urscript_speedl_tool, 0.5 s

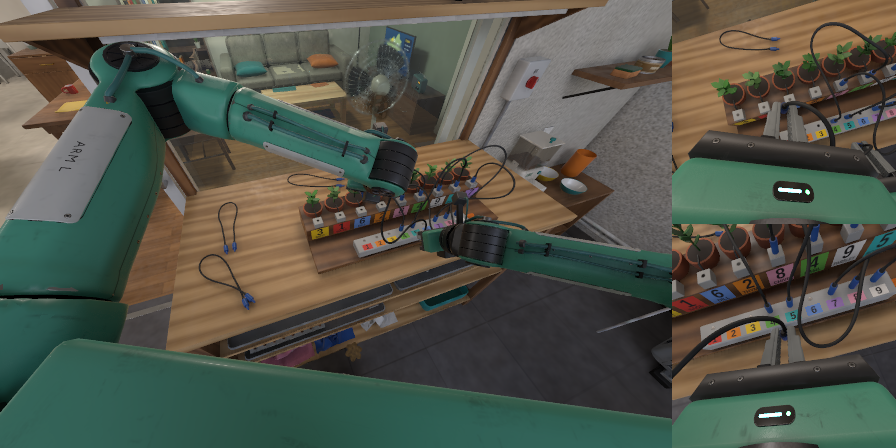R 246 495 388, -13 73 67, 98 0 20, 11. L 74 374 442, -7 76 65, 98 17 -9, 11. Base. Head 6 49. Camera 598, 0 76 65, 100 0 0

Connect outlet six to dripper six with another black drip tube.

speedl(in_tool([0.081, 0.102, 0.103, -0.07, 0.05, 0.10]), a=5) # right
rq_move(255) # right
speedl(in_tool([-0.026, 0.029, 0.172, 0.04, 0.03, -0.48]), a=5) # left
rq_move(254) # left
set_base([0.000, 0.000, 0.000])
set_head([0.00, 0.00])
